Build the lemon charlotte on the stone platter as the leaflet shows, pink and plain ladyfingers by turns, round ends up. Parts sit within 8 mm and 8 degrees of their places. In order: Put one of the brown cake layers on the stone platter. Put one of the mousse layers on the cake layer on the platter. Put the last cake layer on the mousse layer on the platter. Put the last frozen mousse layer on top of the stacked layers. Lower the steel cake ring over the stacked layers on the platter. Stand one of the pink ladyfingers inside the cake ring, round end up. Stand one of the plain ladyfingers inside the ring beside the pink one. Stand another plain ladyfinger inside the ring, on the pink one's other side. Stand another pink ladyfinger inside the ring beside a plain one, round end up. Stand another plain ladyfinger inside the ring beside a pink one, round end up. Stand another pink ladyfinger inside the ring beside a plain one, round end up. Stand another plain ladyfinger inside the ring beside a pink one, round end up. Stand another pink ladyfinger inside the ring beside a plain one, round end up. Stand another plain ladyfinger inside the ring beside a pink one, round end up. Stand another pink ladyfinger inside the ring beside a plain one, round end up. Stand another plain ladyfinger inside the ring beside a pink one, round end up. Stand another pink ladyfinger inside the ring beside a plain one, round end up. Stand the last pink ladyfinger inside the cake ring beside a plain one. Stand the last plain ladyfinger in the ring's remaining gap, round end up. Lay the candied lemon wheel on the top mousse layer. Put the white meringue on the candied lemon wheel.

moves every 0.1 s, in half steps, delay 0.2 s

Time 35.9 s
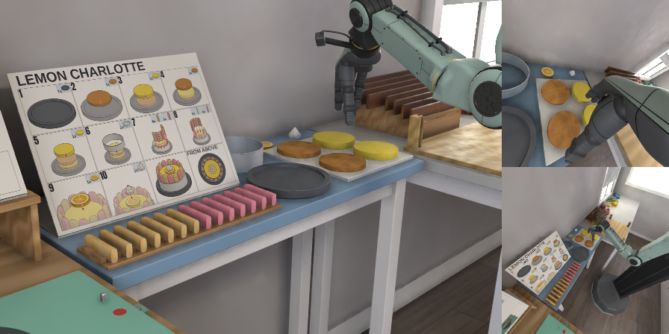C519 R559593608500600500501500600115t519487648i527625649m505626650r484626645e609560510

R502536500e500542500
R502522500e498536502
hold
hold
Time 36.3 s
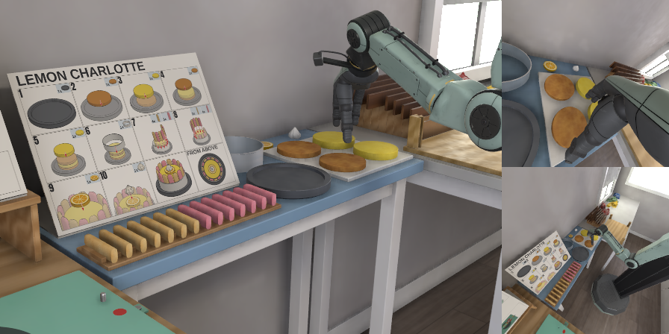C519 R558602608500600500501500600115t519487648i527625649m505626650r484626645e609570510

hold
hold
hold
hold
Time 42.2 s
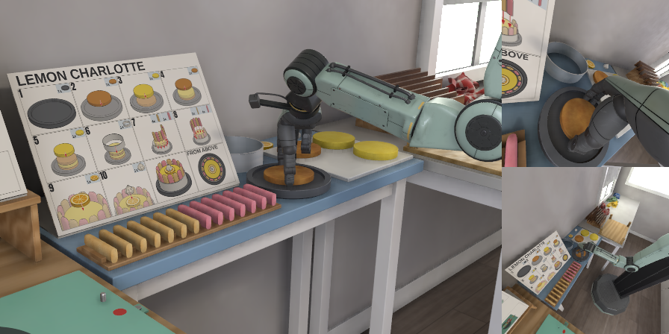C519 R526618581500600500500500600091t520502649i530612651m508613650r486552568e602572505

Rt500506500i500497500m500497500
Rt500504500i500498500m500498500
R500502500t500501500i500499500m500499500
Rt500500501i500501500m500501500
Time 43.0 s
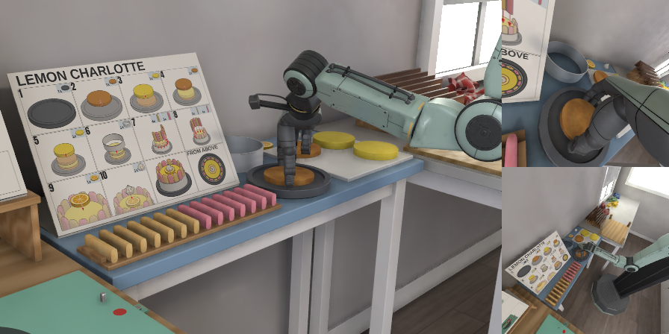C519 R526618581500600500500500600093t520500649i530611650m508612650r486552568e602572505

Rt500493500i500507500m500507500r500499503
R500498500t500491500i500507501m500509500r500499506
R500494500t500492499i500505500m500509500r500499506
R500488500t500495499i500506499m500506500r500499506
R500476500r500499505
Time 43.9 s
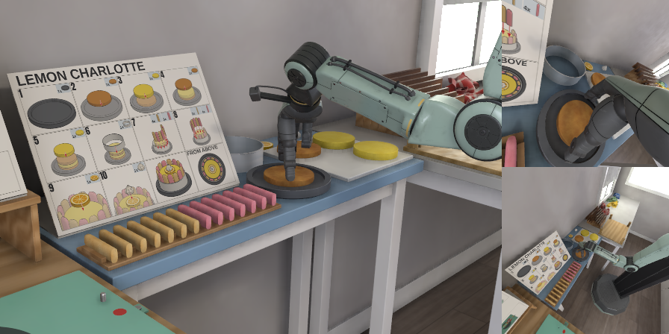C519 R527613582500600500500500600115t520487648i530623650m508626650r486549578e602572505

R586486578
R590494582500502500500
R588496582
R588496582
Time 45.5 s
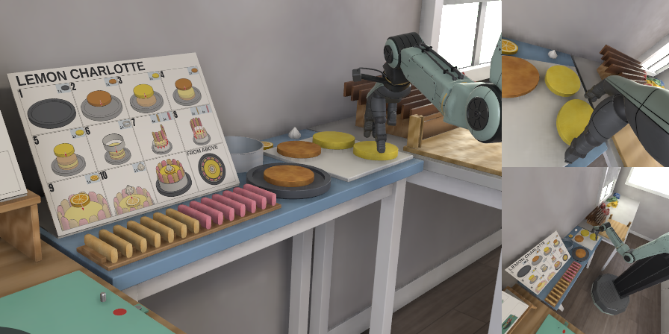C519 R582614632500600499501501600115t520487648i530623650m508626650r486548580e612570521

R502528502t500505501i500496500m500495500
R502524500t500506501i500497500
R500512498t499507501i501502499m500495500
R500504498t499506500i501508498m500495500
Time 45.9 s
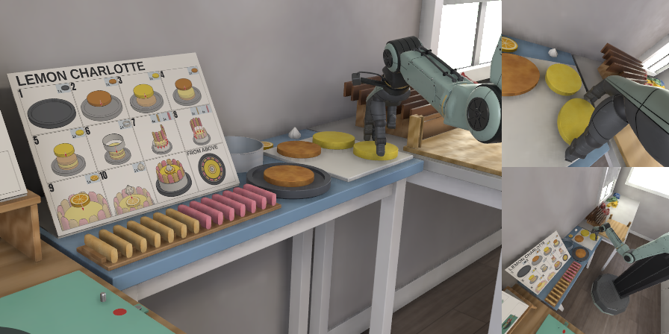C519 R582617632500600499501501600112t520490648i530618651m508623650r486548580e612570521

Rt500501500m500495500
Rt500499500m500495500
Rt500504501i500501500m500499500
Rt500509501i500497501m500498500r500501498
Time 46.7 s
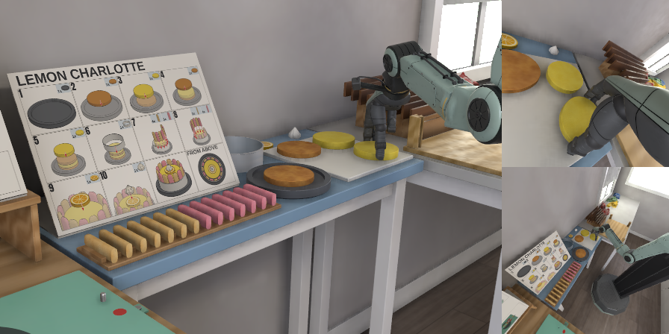C519 R582618632500600500501500600102t520498649i531620651m508618650r486549577e612570520

R496474496i499497500r500500497
R476466478r500501497
R452462454i500499500m500492500r500501497
R430470434
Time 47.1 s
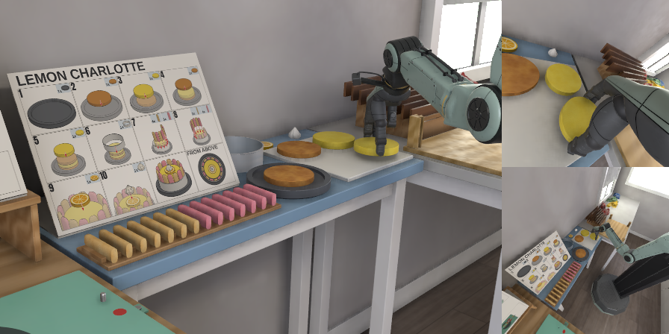C519 R582615632500600500501500600101t519498649i531618651m508617650r486548573e612570520

R417480423r500501497
R410488418
R410490418
R410494418r500502498
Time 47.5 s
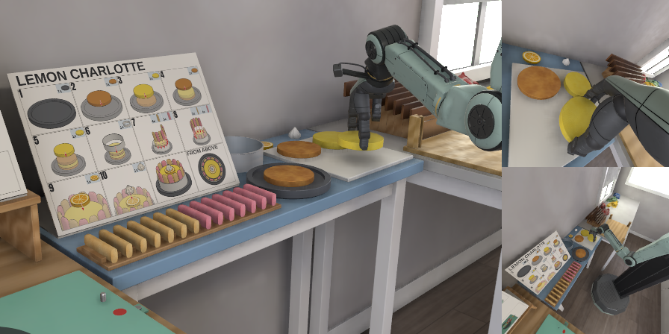C519 R568609619500600500501500600101t519498649i531618651m508617650r486550570e610571514

R410494418
R410494416
R410498418
R414502422
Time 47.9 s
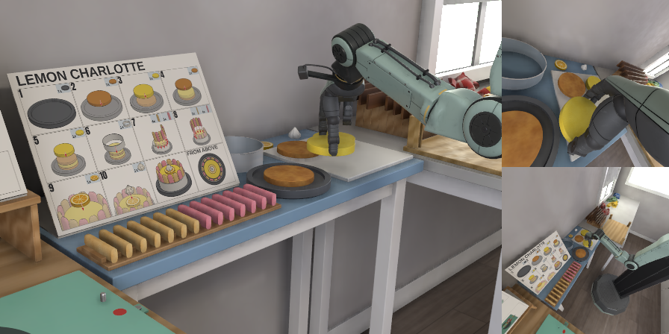C519 R548607601500600501501499600101t519498649i531618651m508617650r486552567e607572508

R425508431
R450518455
R474526478
R491518493
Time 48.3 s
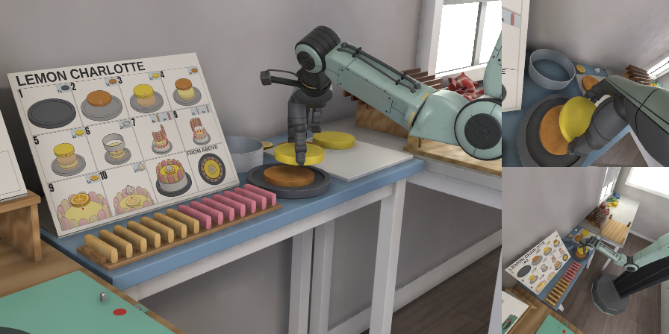C519 R530607584500600501501499600101t519498649i531618651m508617650r486552567e602572506

hold
hold
hold
R498504500
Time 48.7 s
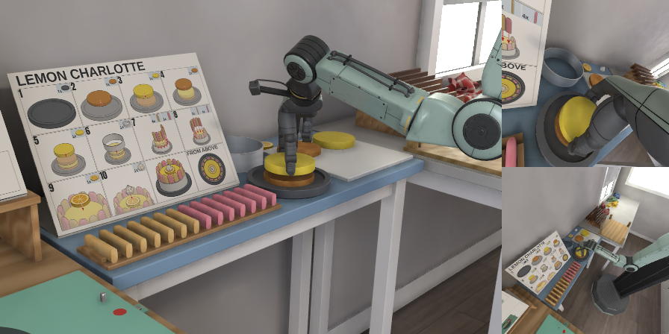C519 R526611581500600500501500600101t519498649i531618651m508617650r486552567e601571505

R496510500
R498510500
R500508498
hold
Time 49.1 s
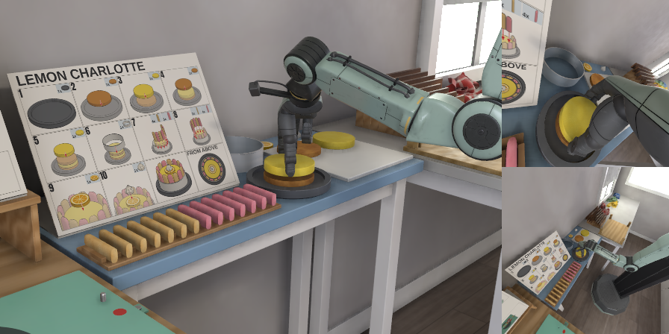C519 R526612581500600500501500600101t519498649i531618651m508617650r486552567e601571505

R500502500
hold
hold
hold
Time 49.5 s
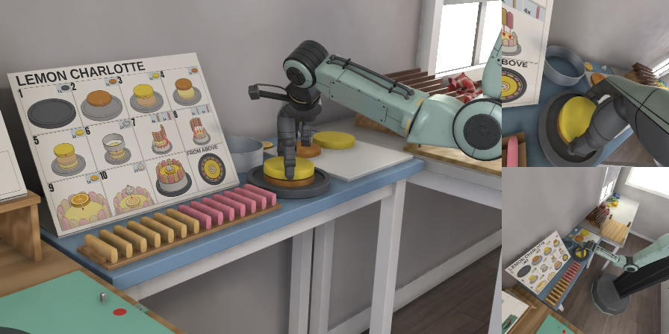C519 R526614581500600500501500600101t519498649i531618651m508617650r486552567e601571505

R500500500t500505500m500496500
R500502500t500499500i500499500m500499500
Ri500501500m500501500
hold
Rt500500501i500502500m500501500
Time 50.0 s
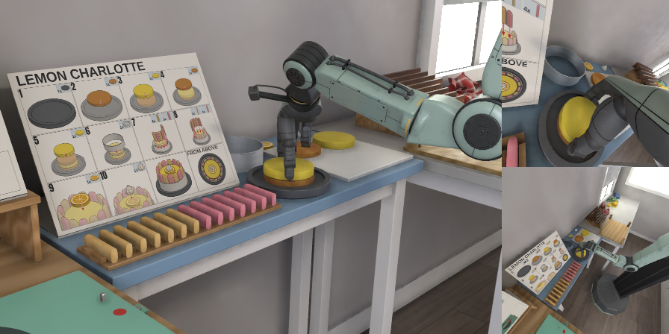C519 R526614581500600500501500600103t519496648i531618651m508617650r486552567e601571505

Rt500499500i500502500m500501500
Rt500495500m500505500r500500501
Rt500492498i500503499m500507500r500498505
Rt500493499i500504499r500499506
Rr500499506
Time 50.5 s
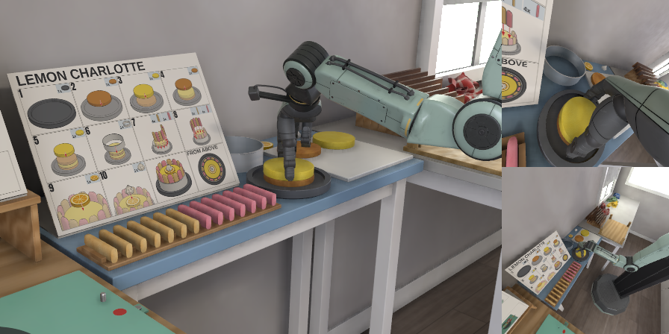C519 R526614581500600500501500600110t519492649i531621651m508622650r486552568e601571505

R500494498i500502499r500499506
R500488498r500498505
R500476500r500498504
R503468506i500504499r500499503
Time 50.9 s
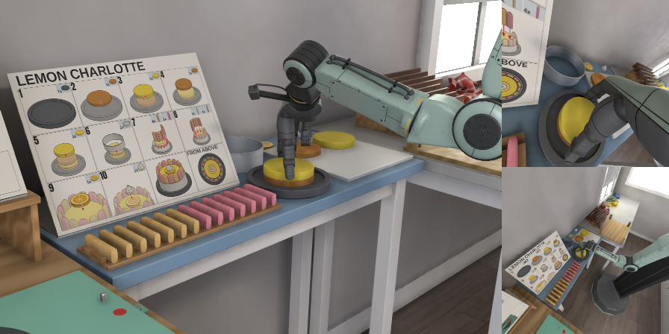C519 R526613581500600500501500600115t519486647i531623650m508626650r486550576e601571505

R508466537
R513470573
R518484605
R520498623
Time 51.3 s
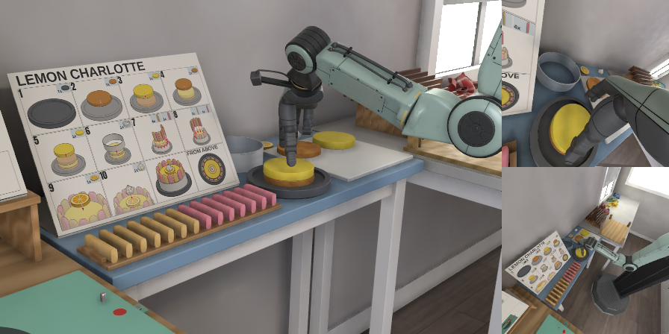C519 R527606587500600500501500600115t519487647i531624650m508626650r486548580e600571507

R522506629
R522510629
R522518623
R520526607
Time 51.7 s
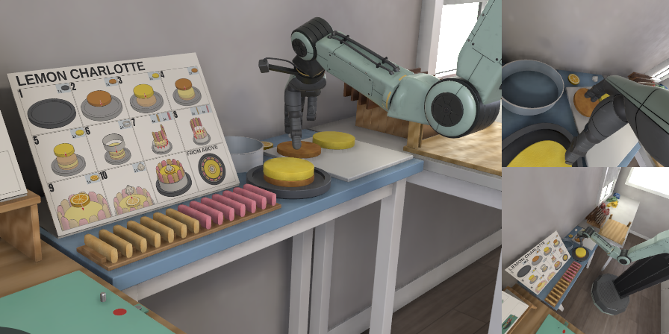C519 R532606613500600499501501600115t519487647i531624650m508626650r486548580e594567520

R512534569
R505538532
R501524508
R500508500
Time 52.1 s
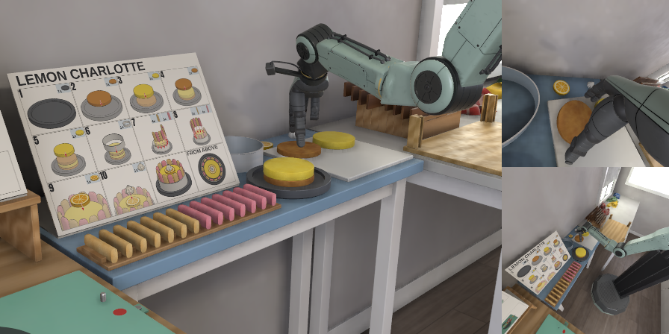C519 R535613632500600498501502600115t519487647i531624650m508626650r486548580e590561533

hold
hold
R500514500t500504501i500499500m500498500
R500526500t500507501i500495500m500494500
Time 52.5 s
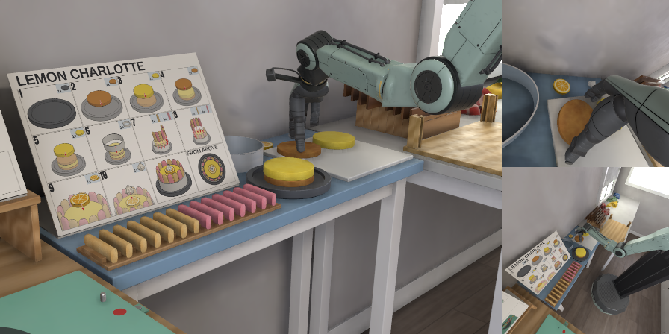C519 R535615633500600499501501600115t519487647i531624650m508626650r486548580e590560534

R500522500t500510501i500493500m500491500
R500510500t500510501i500494499m500490500
R500504500502500500500i500506498m500494500
Rt500497500i500504500m500499501
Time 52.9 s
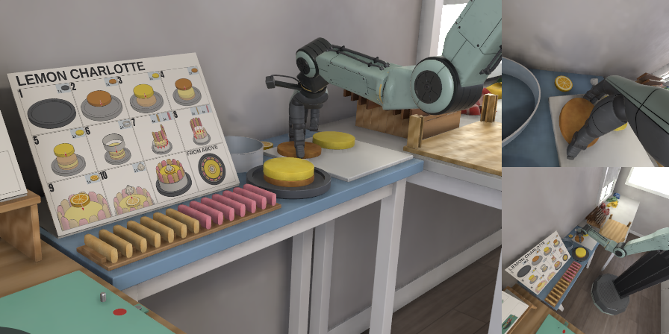C519 R535619633500600500501500600103t519494648i530616651m508618650r486548580e590561534

R500500498t500500501i500500501m500497500r500500498
Rt500505502i500494501m500495500r500500496
Rt500510502i500494501m500495500
Rr500500496
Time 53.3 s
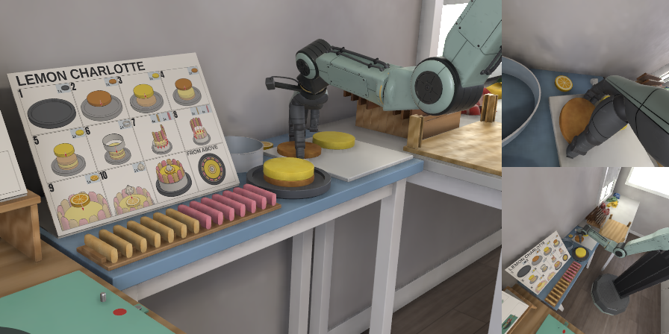C519 R535619633500600500501500600104t519494649i530619651m508615650r486548579e591561533

R500496500t500507501m500495500r500500497
R500492500m500494500r500500497
R500482500r500501497
R499472494i500498500r500501497
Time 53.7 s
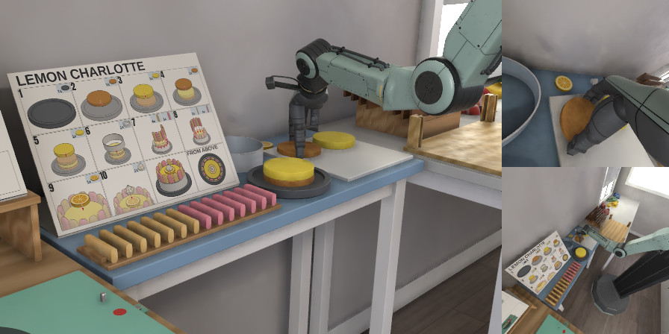C519 R535619633500600500501500600099t520497650i530615651m508615650r486548574e591561533

R495460466
R490454433r500501497
R483460399m500495500
R479470379r500501498
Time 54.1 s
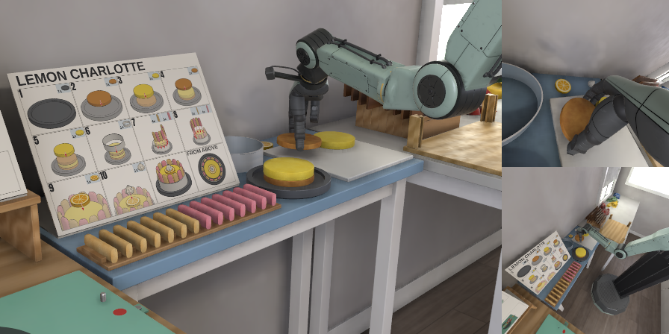C519 R535612628500600501501499600098t520497650i530614651m508614650r486549570e591562531

R478478371r500502499
R478482373t499506500
R480488377i500498500
R482496389m500495500
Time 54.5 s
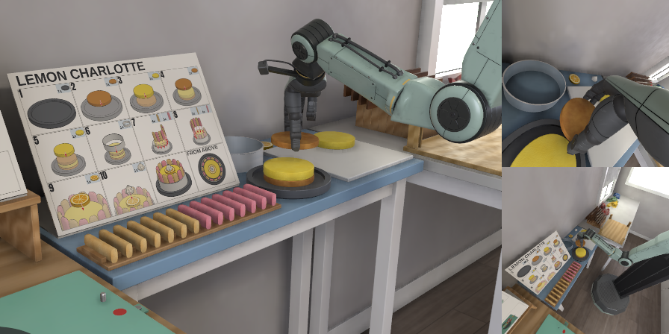C519 R530605602500600502501498600097t520498650i530614651m508614650r486552568e595568517

R487512423i500498500m500494500
R492524461t500506501i500498500m500493500
R499522484t500507501i500498500
hold
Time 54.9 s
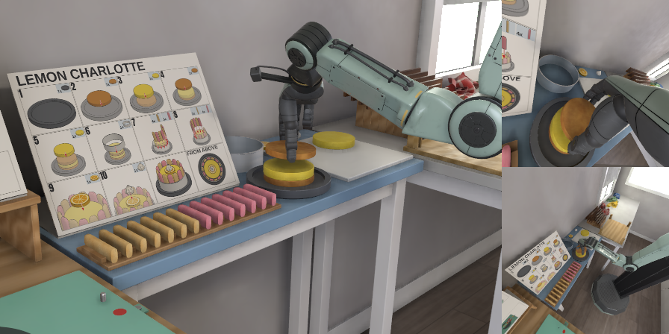C519 R527606582500600502501498600095t519498649i530613651m508613650r486552568e600571506

hold
hold
hold
R496504500
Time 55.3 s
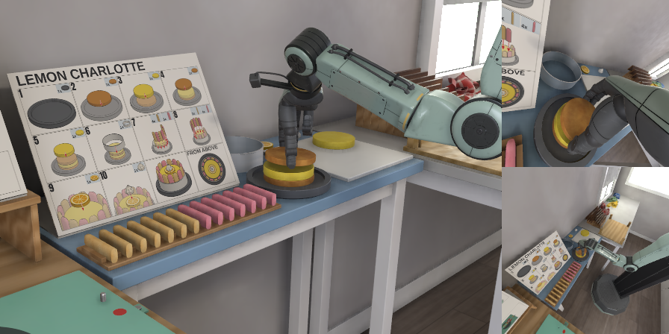C519 R526608581500600500501500600094t519499650i530612651m508612650r486552568e601571506

R496510502
R498512502
R498508500i500498500
R500504500
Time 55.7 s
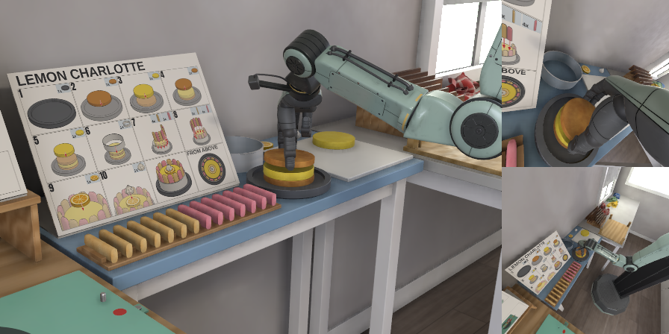C519 R526609582500600500501500600093t519499650i530612651m508611650r486552568e600571506

R500502500
Rt499507500
hold
Rm500495500
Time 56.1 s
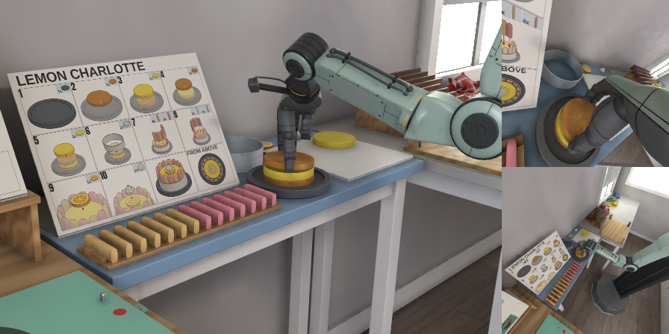C519 R526610582500600500501500600092t519500650i530611651m508611650r486552568e600571506

Rt500508501i500498500m500494500
Rt500506501m500495500
R500502500t500502500i500499500m500499500
Rt500499500i500501500m500501500
hold
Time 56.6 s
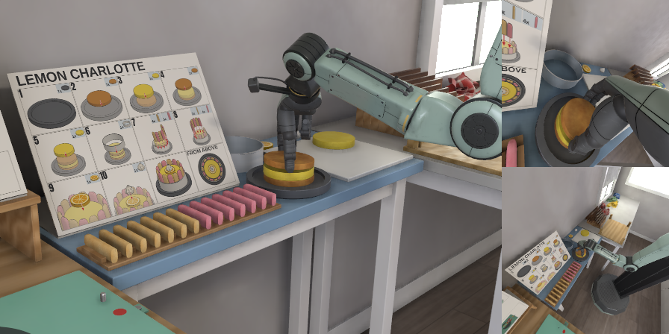C519 R526610582500600500501500600091t519500649i530610651m508611650r486552568e601571506

Rt500499500i500502500m500501500
Rt500499500i500502500m500502500
Rt500497500i500504500m500504500
Rt500493500i500506501m500508500r500498503
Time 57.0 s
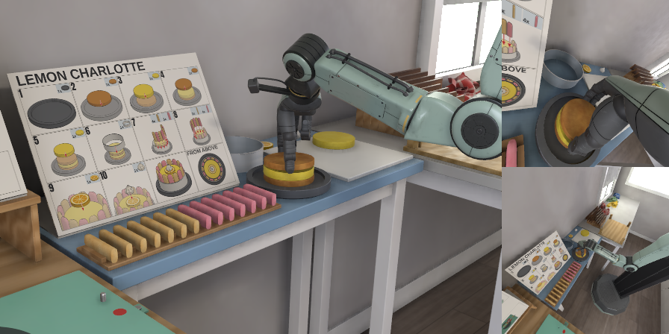C519 R526610582500600500501500600095t519498649i530612651m508612650r486552568e601571506

Rt501491499i500509499m500511500r500497507
R500496500i500508499m500509500r500497508
R500488500t501496499r500499507
R500476500r500500505
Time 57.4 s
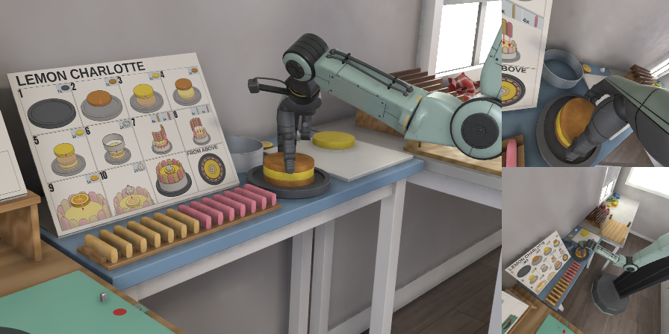C519 R526610582500600500501500600113t519489648i530621650m508623650r486549573e601571506

R502468504i500501500r500500503
R515468533
R530472565
R543484592
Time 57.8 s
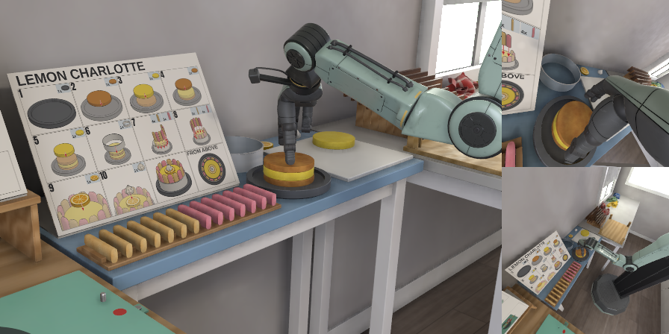C519 R526605583500600501501499600115t520487648i530624650m508626650r486549579e600571506

R548498610
R553506616500500500500
R553508616
R553510614
